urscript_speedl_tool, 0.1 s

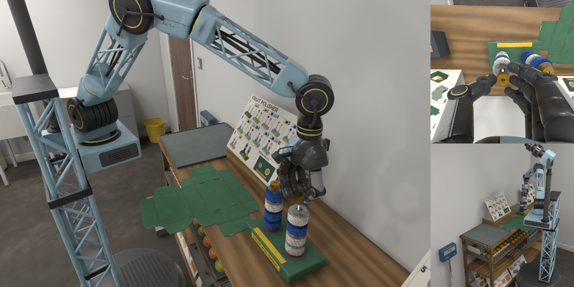R 215 471 603, -1 100 0, -35 0 94, 25, tips 0 -23 176, 30 18 177, 0 25 179, -30 16 177. Base. Camera 740, -2 45 89, 100 5 0

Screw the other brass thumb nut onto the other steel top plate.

speedl(in_tool([0.000, 0.000, 0.000, 0.00, 0.00, 0.00]), a=5)
rq_move(238)
set_thumb([0.000, 0.000, 0.000])
set_index([0.000, 0.000, 0.000])
set_middle([0.000, 0.000, 0.000])
set_ring([0.000, 0.000, 0.000])
set_base([0.000, 0.000, 0.00])
